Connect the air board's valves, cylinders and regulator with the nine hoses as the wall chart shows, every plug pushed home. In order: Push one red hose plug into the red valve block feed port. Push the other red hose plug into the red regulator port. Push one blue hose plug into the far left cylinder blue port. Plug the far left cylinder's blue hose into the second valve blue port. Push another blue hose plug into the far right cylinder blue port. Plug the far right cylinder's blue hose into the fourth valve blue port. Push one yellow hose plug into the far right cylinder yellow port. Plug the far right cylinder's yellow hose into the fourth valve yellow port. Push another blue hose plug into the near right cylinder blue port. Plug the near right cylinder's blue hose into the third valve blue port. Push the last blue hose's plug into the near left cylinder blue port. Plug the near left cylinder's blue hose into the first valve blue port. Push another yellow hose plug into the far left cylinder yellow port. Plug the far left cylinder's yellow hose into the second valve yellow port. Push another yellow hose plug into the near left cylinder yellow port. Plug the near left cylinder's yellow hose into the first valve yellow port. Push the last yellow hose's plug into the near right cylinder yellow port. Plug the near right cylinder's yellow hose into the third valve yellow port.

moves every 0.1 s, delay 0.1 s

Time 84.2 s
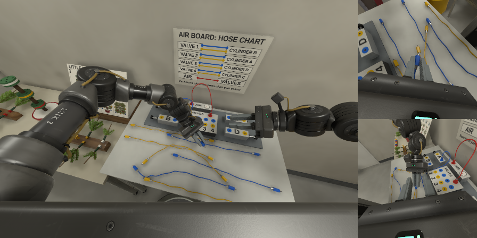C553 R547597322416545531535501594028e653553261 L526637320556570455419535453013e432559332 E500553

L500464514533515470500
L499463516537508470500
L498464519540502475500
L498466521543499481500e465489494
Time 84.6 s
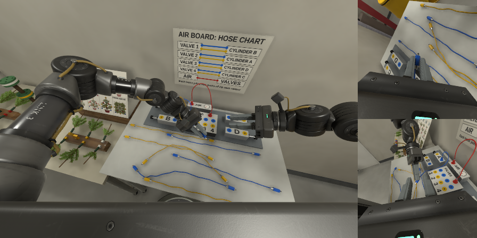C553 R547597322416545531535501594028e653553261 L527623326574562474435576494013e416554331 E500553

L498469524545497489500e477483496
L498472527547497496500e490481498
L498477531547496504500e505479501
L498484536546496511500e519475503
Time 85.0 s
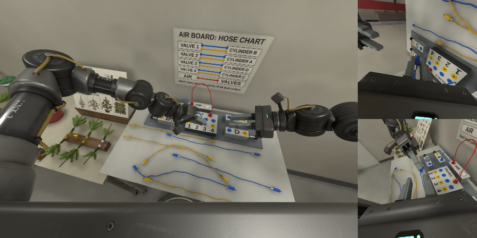C553 R547597322416545531535501594028e653553261 L526612335582555512445573540013e411547330 E500553

L500497538543495520500
L501511539538493527500
L503524539527486531500
L503534539515478532500
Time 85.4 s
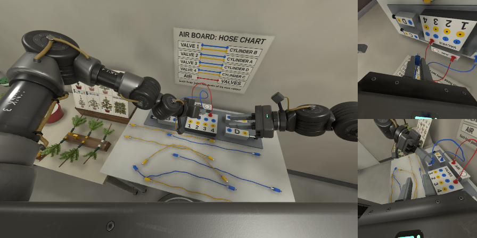C553 R547597322416545531535501594028e653553261 L526611350565558549428526564013e430537332 E500553

L503542535503471524500
L501547530495470515500
L500547521494477507500e544543493
L499541514e518541497
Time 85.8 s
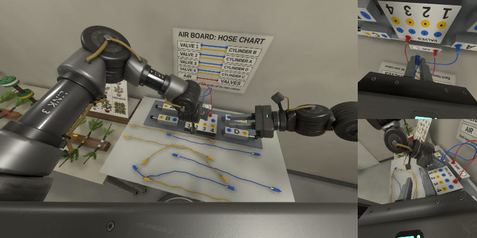C553 R546597322416545531535501594028e652553261 L526628363527570566407501537013e458544328 E500553

L499532507e504533498
L499524503e497526500
L501515501e495520501
L501510501499499500500e496516500
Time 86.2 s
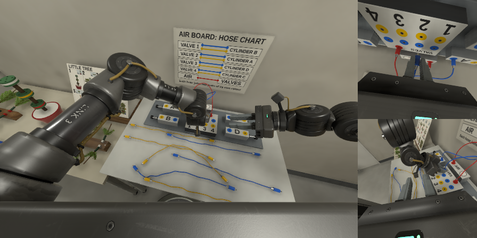C553 R547598322416545531535501594028e653553261 L527640365522571567405500532013e460556328 E500553

Le498509500
hold
hold
hold
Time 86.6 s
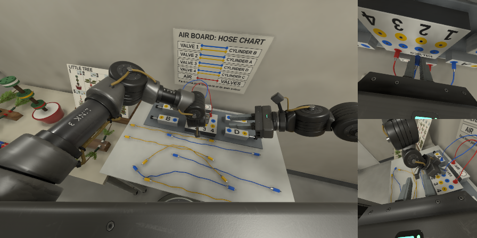C553 R547598322416545531535501594028e653553261 L527641366521572566405500531013e459558328 E500553

L500500499
hold
hold
L499500500
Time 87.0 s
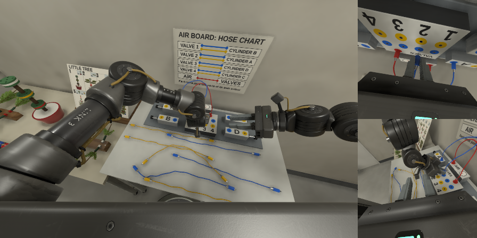C553 R547598322416545531535501594028e653553261 L527641366521572566405500531013e459558328 E500553

L499500499
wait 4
L500502501
L500504501
L500506501
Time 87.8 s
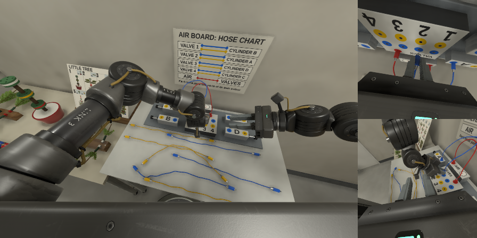C553 R547598322416545531535501594028e653553261 L527642366521572566405500531013e459559328 E500553

L500506500
L500505500
L500505500
L500505500
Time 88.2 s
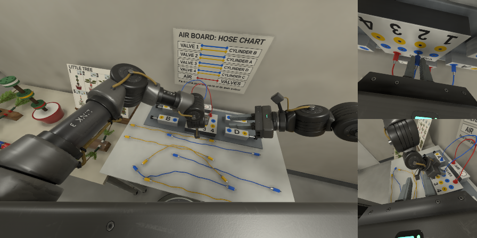C553 R547598322416545531535501594028e653553261 L527644366521572566405500531013e459560328 E500553

L499506500
L499507500
L499509500
L499510500
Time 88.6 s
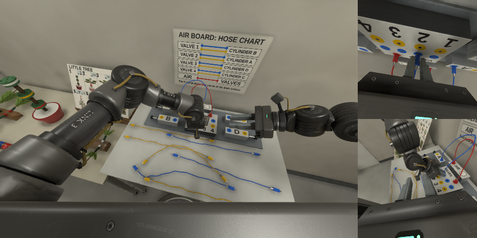C553 R547598322416545531535501594028e653553262 L527645366522571567405500531013e459561328 E500553

L500511500
L500511500
L499512500e498511499
L499501500499500500500e499498501
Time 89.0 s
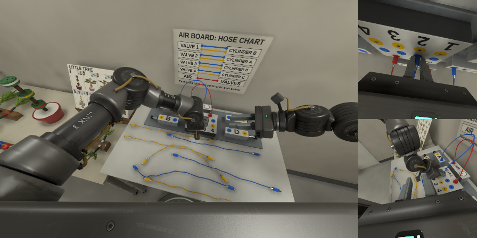C553 R547598322416545531535501594028e653553262 L528647366522570568405500531013e459563328 E500553

Le500498500
hold
hold
hold
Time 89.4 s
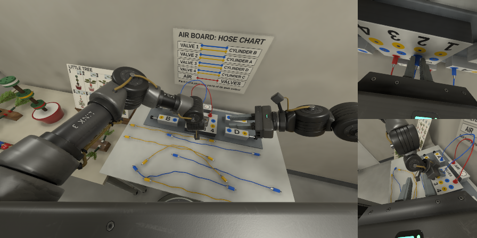C553 R547598322416545531535501594028e653553261 L527647366522571567405500531013e459562327 E500553

hold
L499499500499500501500
hold
hold
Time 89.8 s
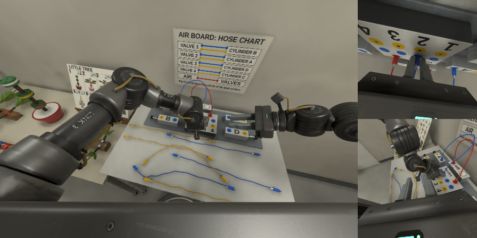C553 R547598322416545531535501594028e653553261 L527647366522571567405500531013e459562327 E500553

L499499500500500500500
hold
hold
L499499500500500500514
L499499500500500500511
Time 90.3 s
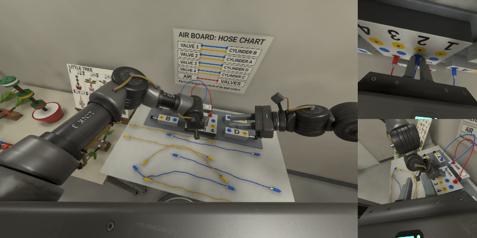C553 R547598322416545531535501594028e653553261 L527647366522572566405500531013e459562328 E500553

hold
hold
R501500500 L500498498
R509500500 L498491493
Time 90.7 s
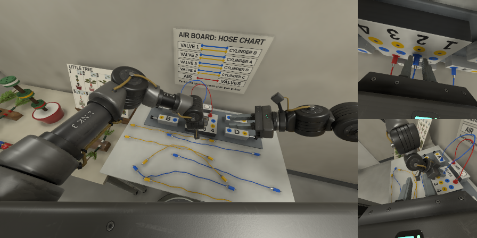C553 R547598322416545531535501594028e653553261 L527646366522572566405500531024e459562328 E500553

R519500500 L496482487500501500500
R529500499 L494474479500507500500
R534500499501500500500 L495469474500516500500
R532500499 L496471472500529500500
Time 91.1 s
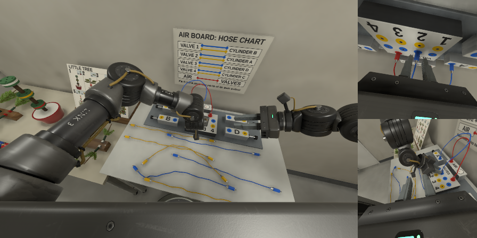C553 R555598322416545531535501594028e655553252 L526639360526572565407500536024e453555330 E500553

R526500500501500500500 L498475473499540500500
R518500501 L498477473499546500500
R513500501 L498475471499547498503e439477501
R509500500 L497476470496539496500
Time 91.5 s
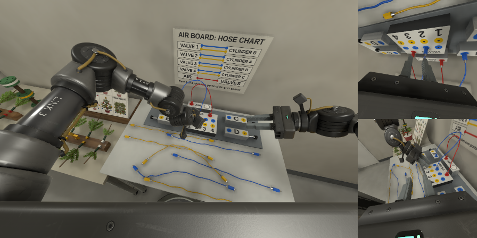C553 R564598321416544532535500594028e656552246 L525629349553572544436500577024e432545332 E500553

R507501499 L497476470491527494500
R504501499 L498482475482504492500
L499487482474483491500
L500492487469470491500
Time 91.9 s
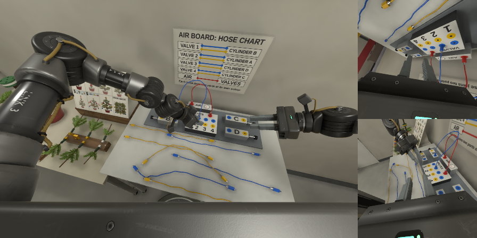C553 R567598321416544532535500594028e656552245 L524621339568571519457518589027e421542332 E500553

L501493489468466491500e496507500
L502495489468466491500e498506500
L502496489468467491500e498507500
L503497489468467491500e500506500
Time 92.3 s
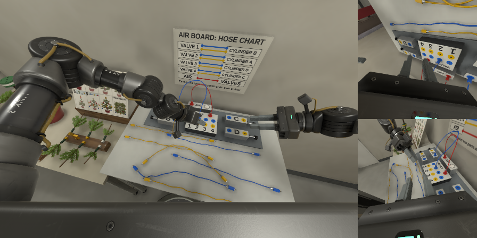C553 R567598321416544531535500594028e656552245 L524619335568571518430554547027e419545332 E500553

L503497489468467491500e501508501
L504497489468467491500
L505498489468466491500
L505500490468466492500
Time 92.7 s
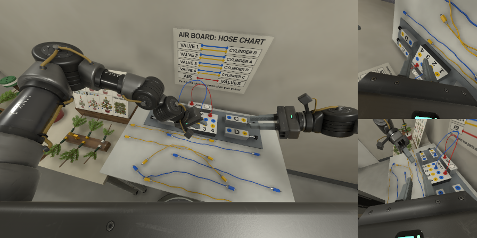C553 R567598321416544532535500594028e656552245 L525618330568571518430570487027e420549332 E500553

L506499490468467492500
L506499491468467492500e507506501
L507501490468467491500e507508501
L507501490469467491500
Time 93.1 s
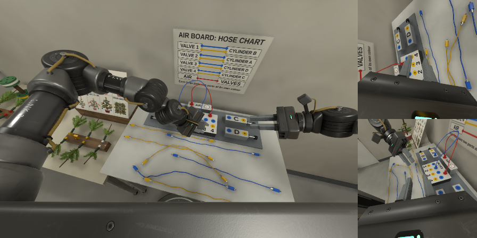C553 R567598321416544532535500594028e656552245 L527618327568571518456559432027e422552332 E500553

L507502490468466491500
L508502490468466492500
L509503490468467492500
L510503490473472493500
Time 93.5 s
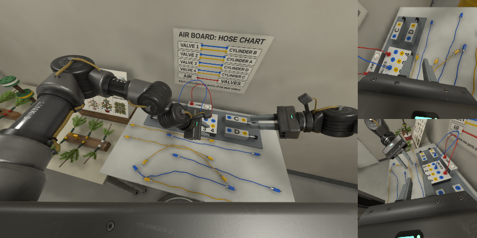C553 R567598321416544532535500594028e656552245 L530618323568571518499525403027e426556332 E500553

L510503490479478494500
L508502492488487497500
L505502494494494498500
L502501497
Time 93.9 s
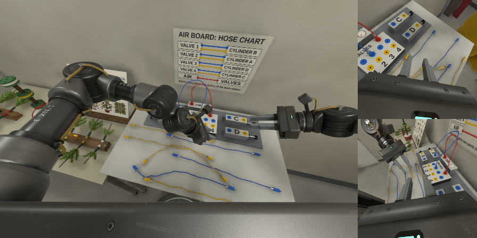C553 R567598321416544532535500594028e656552245 L534619319568571518526500403027e430560332 E500553

hold
hold
hold
B500500499
B500500492
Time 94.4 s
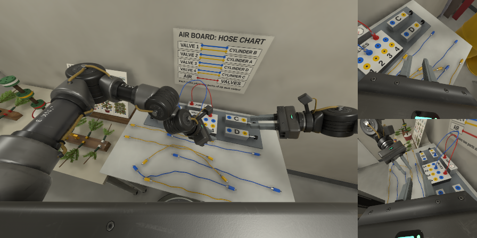C553 R567598321416544532535500594028e656552244 L534619319568571518526499403027e430560332 E500553

B500500479
B500500462
R502500499 L502500499 B500500448
B500500436
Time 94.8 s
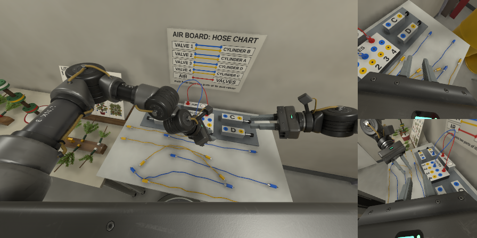C553 R567598321416544531535500594028e657552241 L534619319568571517526499403027e433560333 E500553

L502500499 B500500429
R501499499 B500500424
R500499499 B500500424
B500500428
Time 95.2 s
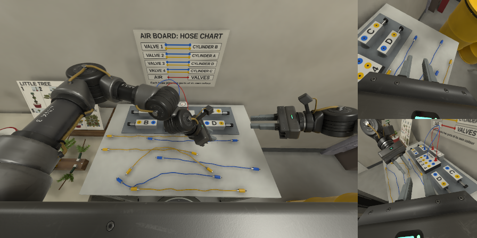C553 R567598321416544531535500594028e657552240 L535619319568571517526499403027e433560334 E500553

B499500434
B499500444
B500500457
R498500500 B500500472
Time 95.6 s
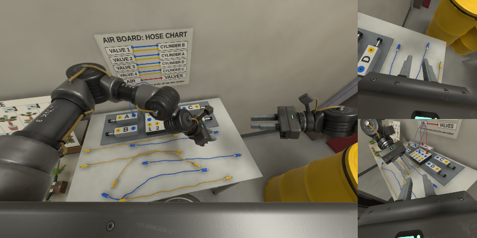C553 R567598321416544532535500594028e656552242 L534619319568571518526499403027e431560333 E500553

L498500501 B500500488
R497500502 L497500501
hold
hold
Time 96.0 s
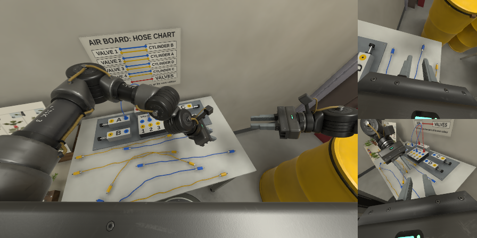C553 R567598321416544531535500594028e656552245 L534619319568571518526499403027e430560332 E500553

hold
hold
L502505510
L504510521
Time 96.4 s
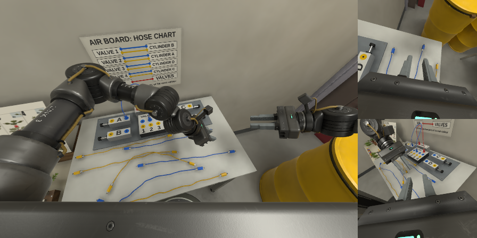C553 R567598322416544532535500594028e656552245 L534619319568571518526499403027e429561332 E500553

L507517535
L510521544501501500500
L511526551e503515498
L511526552501501499500e508513498
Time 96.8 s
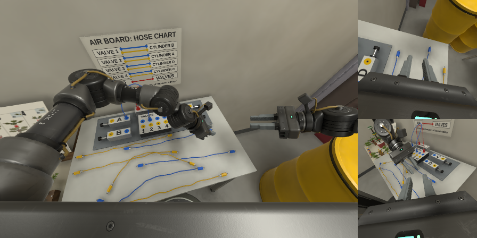C553 R567598322416544532535500594028e656552245 L538626333568571517525500403027e430567331 E500553

L509524543
L507522533
L504518519
L502515511
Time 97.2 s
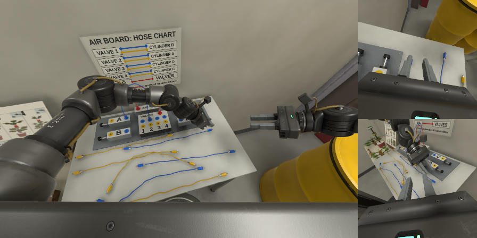C553 R567598321416544532535500594028e656552244 L541636349569571517525499403027e433571330 E500553

L501511504
L501508501
L500503500
hold
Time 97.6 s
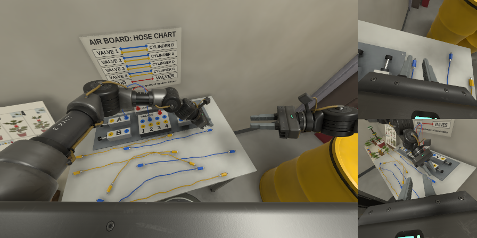C553 R567598322416544532535500594028e656552245 L542640351569570517525500403027e434574329 E500553

hold
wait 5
L501508501
L503517501
L504527501
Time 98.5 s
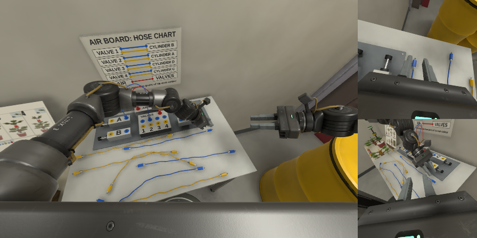C553 R567598322416544532535500594028e656552245 L542641351569571517525500403027e435576329 E500553

L504531501
L503532501e511517494
L503527501e509514494
L502521501501499501500
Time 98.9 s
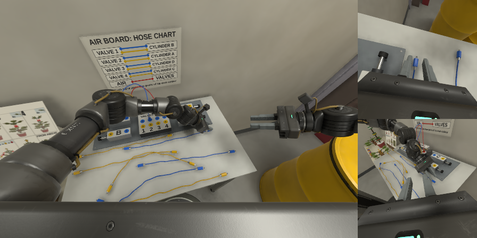C553 R567598321416544532535500594028e656552245 L543653351569571517525500403027e439582326 E500553

L501517500
L500511500
L500506500
L500502500
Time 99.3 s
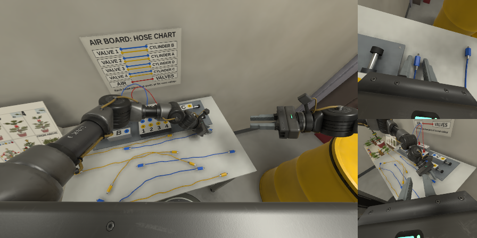C553 R567598322416544532535500594028e656552245 L544659351568571518525501403027e440586325 E500553

L500501499500500499472
hold
hold
hold
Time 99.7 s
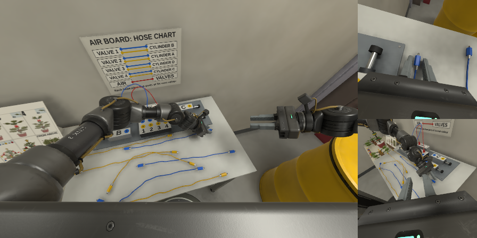C553 R567598322416544532535500594028e656552245 L544660351569570518525500403014e440586325 E500553

hold
hold
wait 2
L502489501
L505477501500501501500
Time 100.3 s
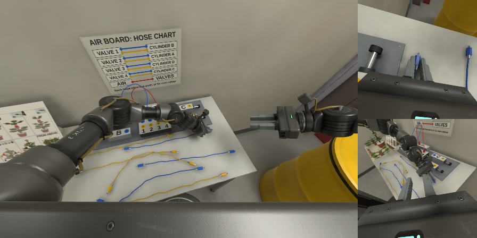C553 R567598322416544532535500594028e656552245 L544659351569570518526500403013e440586325 E500553

L515463500502503501500
L527459499506506502500e522470508
L546463496514512503500e541470503
L561472495524518505500e558472496
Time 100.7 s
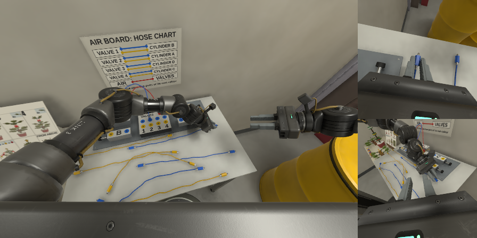C553 R567598322416544531535500594028e656552245 L554644351568570519517509402013e448576328 E500553

L567482494533520506500e565480488
L561487495539519507500e561483484
L527483496543516509500e530484493
L489475499544512512500e496483505
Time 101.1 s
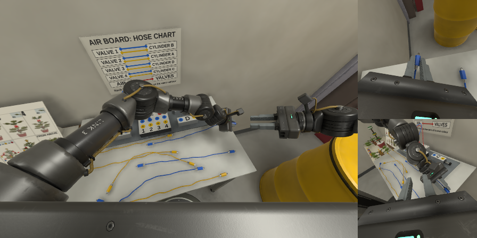C553 R566598322416544531535500594028e655552245 L575638349569565534490554416013e468568323 E500553

L455473502543508517500e476478513
L440477504541507522500e477471512
L435482505537506528500e479476510
L435484506533504533500e488480506
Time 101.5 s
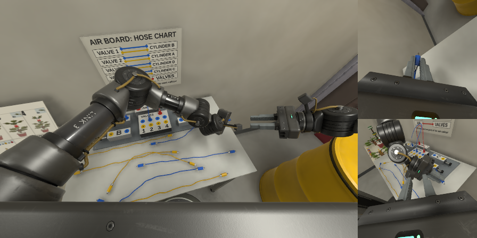C553 R567598321416544531535500594028e657552245 L556629350558555560464583458013e461559328 E500553

L435485506528503537500e498485502
L436485507524503540500e514481497
Re500500500 L435487508518504543500e522474493
L433487511513504545500e530454488
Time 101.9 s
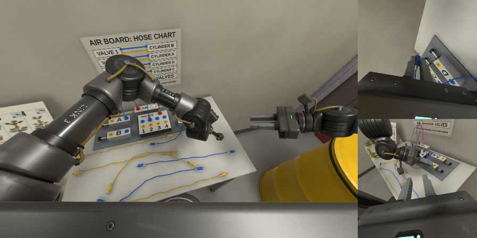C553 R567599322416544532535500594028e656552245 L531624352535555576424563488013e462551327 E500553

L429490518506503546500e524444487
L428492526501500544500e509451491
L436502539494497537500e487475501
L449513550489493526500e477499508
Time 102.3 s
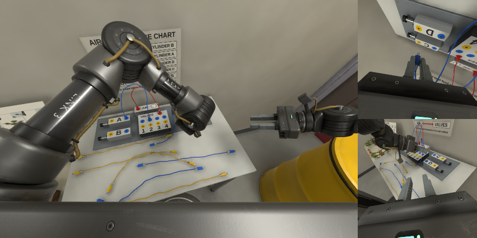C553 R567598322416544532535500594028e656552245 L505621362503563578401513493013e465534325 E500553

L465524557489491513500e478516510
L479531554492492504500e480531510
L489533542e485538509
L494531529499498500500e486542506
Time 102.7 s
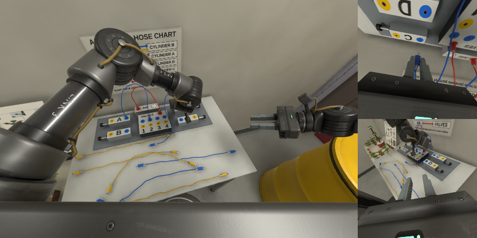C553 R567598321416544532535500594028e656552244 L496631381487571569402499483013e458543328 E500553

L496526515e491533503
L497521508e493526502
L499514504e495517501
L500510501e495514501
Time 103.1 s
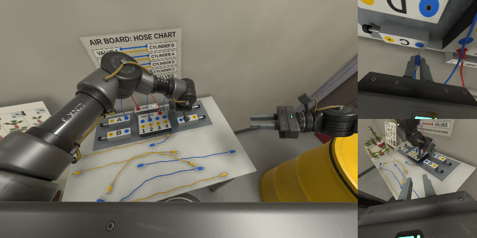C553 R567598322416544532535500594028e656552245 L495640386487571570402499483013e455554329 E500553

hold
L500501500
hold
hold
